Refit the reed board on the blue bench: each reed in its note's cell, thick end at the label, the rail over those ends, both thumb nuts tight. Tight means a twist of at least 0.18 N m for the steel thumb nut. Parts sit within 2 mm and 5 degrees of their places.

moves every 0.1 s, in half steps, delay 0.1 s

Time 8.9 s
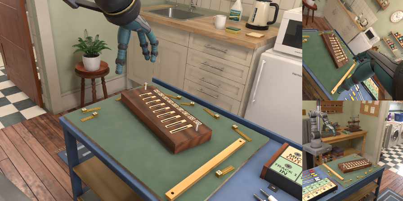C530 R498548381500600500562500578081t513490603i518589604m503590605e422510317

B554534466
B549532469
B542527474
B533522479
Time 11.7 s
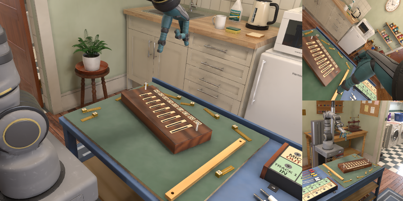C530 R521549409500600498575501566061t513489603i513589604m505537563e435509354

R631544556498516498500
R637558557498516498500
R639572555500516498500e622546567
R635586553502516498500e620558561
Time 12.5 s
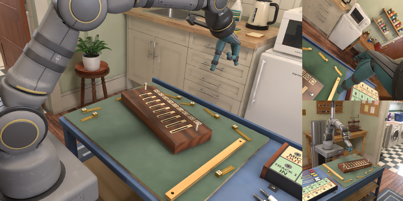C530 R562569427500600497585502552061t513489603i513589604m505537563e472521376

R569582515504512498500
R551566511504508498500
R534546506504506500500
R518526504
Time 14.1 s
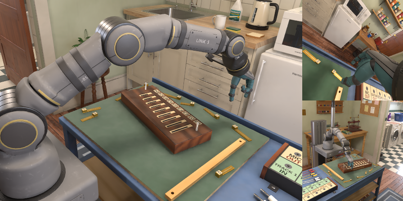C530 R579598432500600500589500545027t513511605i513565605m505537563e488540383

R513564505t500510500i500495500
R515562506t500507500i500495500
R513562505t500503500
R513562505
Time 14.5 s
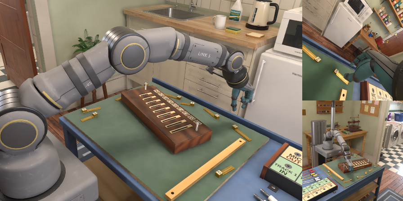C530 R581607433500600500589500545015t513521605i513558605m505537563e490545384

R513558505t501510497i501489497m500500498
R513552505t500504499i500496499m500500499
R510542503t501510497i501491497m500500498
R508532503t499496501i499505501m500500501
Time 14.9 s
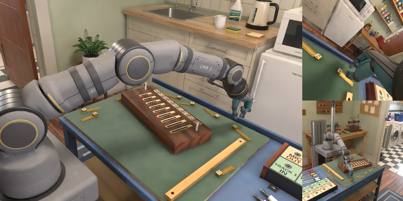C530 R584617434500600500589500545005t513527603i514551604m505537561e493551385

Ri499506502
hold
R500502500
hold
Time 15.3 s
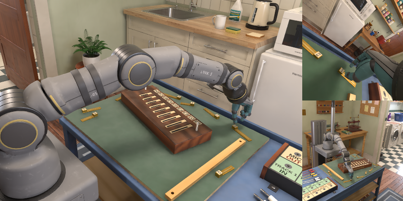C530 R584620434500600500589500545011t513523604i513556605m505537562e494555385

hold
hold
R498510504498502500500
R495524510
R493534511
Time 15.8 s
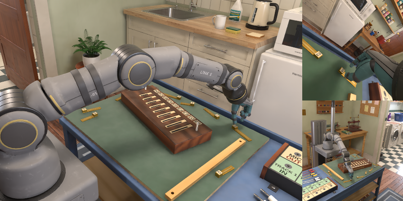C530 R584621434500600500590500545012t513523604i513556606m505537562e494556386

R495536510
R497528506
R500520502
R500512500
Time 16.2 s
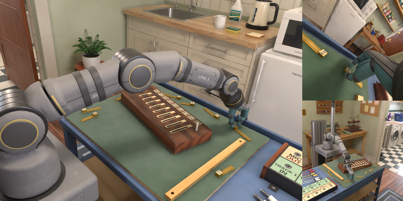C530 R583626436500600499590500544012t513523604i513556606m505537562e494558387

hold
hold
Rt500502500i500496500
Rt500505500i500494500
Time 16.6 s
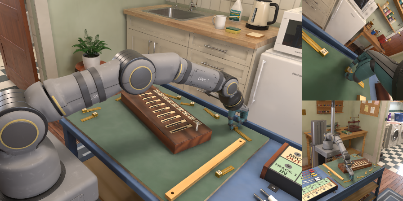C530 R583628436500600499590500544011t513523604i513556606m505537562e494559387

Ri500494500
Rt500504500i500494500
Rt500504500i501494500
Rt501503499i501495498
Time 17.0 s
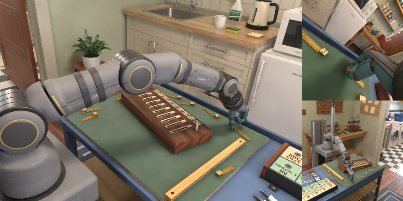C530 R583627436500600499590500544005t513526605i513550606m505537562e494558387

Rt501506498i502492497m500500497
Ri501493497
Rt500509498i501492498
Rm500500497
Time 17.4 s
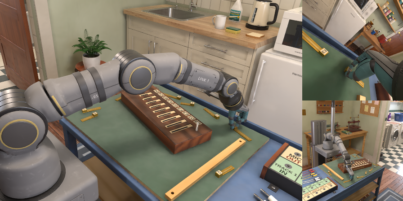C530 R583628436500600499590500544004t513527604i513549606m505537560e494559387

hold
hold
Rt501508498m500500497
hold
hold
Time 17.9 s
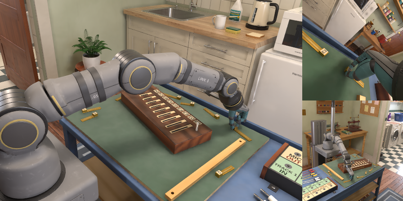C530 R583627436500600499590500544004t513527605i513549606m505537556e494558387

R496480500500502500500
R490458499500508500500
R472430499502524498500
R450416497502542496500
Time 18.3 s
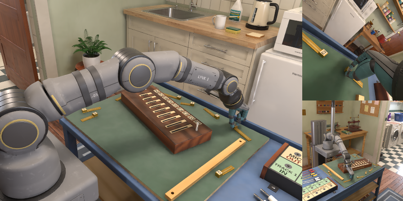C530 R583624436500600499591500542004t513527605i513549606m505537555e492553388

R428414494503560492500
R413420489503576490500
R403432486501586488500
R399440487499590486500
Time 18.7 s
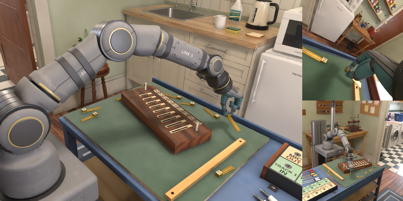C530 R573613435503600500599497517004t513527605i513549606m505537555e480541395

R397454487498592484500
R397464489496594483500
R395480489494596485500
R396498491491594487500
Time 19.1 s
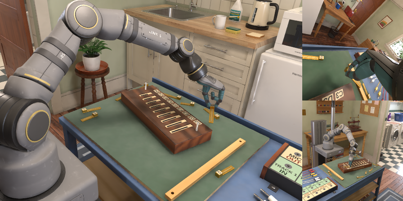C530 R557604433511599497594489467004t513527605i513549606m505537555e460537406

R402522494491586489500
R416542493491574491500
R440554496493554493500
R464554496494532497500
